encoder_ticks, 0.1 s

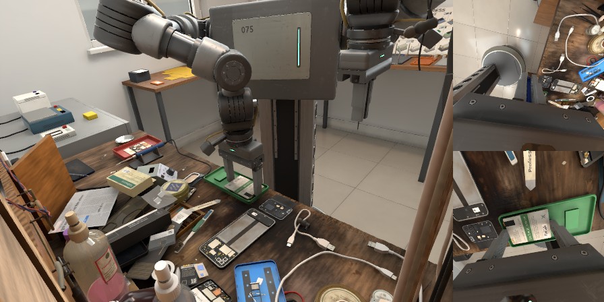R joints 104 -2 -115 117 -61 1 50, 382 -19 24, 0 0 -100, -40 -91 0, 84. L joints 132 37 -109 139 -70 27 77, 370 230 218, 0 0 -100, 91 -41 0, 8. Torso joints 619. Base. Camera 915 199 425, -80 -38 -47, -37 92 -11
3228,2024,739,3374,1354,2064,2615,84,3552,2467,811,3627,1257,2361,2925,8,619,0,0,2048

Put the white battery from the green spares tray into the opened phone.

3236,2027,745,3379,1351,2071,2618,79,3552,2467,811,3628,1257,2361,2925,0,619,0,0,2048
